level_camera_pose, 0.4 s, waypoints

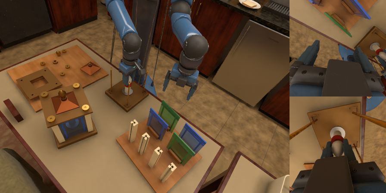R 5 652 627, 0 100 1, 66 0 75, 30. L 207 544 484, 0 100 0, -93 0 36, 94. Base. Camera 765, 10 77 63, 99 -13 0
R501663407500600501566500575030 L552636371500600500407500536094 B500500500

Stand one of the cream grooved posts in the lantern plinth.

R501663407500600501565500576042
